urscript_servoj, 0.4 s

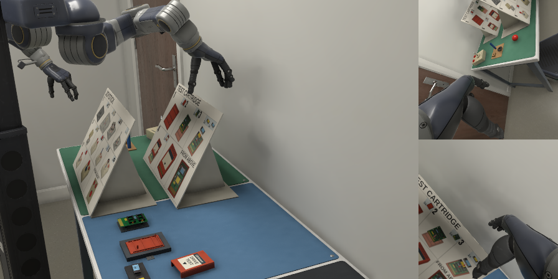R joints -28 96 77 124 -65 -101 -91, 392 -330 322, 0 0 -100, 100 0 0, 96, tips 15 -12 123, 21 106 124, 4 106 125, -13 107 122, -28 104 102. L joints 107 98 -125 78 152 -63 -125, 269 535 151, 16 8 -98, -47 88 0, 96, tips 15 12 123, 24 -102 125, 6 -106 125, -10 -40 66, -21 -39 59. Torso joints 649. Base. Camera -440 -1483 666, 55 76 -34, 80 -59 -4
servoj([-0.4840, 1.6766, 1.3378, 2.1593, -1.1383, -1.7552, -1.5958]) # right
rq_move(0) # right
set_thumb([0.015, -0.012, 0.123]) # right
set_index([0.021, 0.106, 0.124]) # right
set_middle([0.004, 0.106, 0.125]) # right
set_ring([-0.013, 0.107, 0.122]) # right
set_little([-0.028, 0.104, 0.102]) # right
servoj([1.8626, 1.7133, -2.1814, 1.3572, 2.6518, -1.0922, -2.1761]) # left
rq_move(0) # left
set_thumb([0.015, 0.012, 0.123]) # left
set_index([0.024, -0.102, 0.125]) # left
set_middle([0.006, -0.106, 0.125]) # left
set_ring([-0.010, -0.040, 0.066]) # left
set_little([-0.021, -0.039, 0.059]) # left
set_torso([0.649])
set_base([0.000, 0.000, 0.0000])

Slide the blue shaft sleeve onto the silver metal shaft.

servoj([-0.4832, 1.6759, 1.3396, 2.1579, -1.1370, -1.7542, -1.5956]) # right
servoj([1.7542, 1.7035, -2.1242, 1.4239, 2.5528, -1.1294, -2.0953]) # left
rq_move(69) # left
set_thumb([0.015, -0.008, 0.124]) # left
set_index([0.024, -0.092, 0.125]) # left
set_middle([0.006, -0.091, 0.125]) # left
set_base([0.000, 0.000, 0.0005])
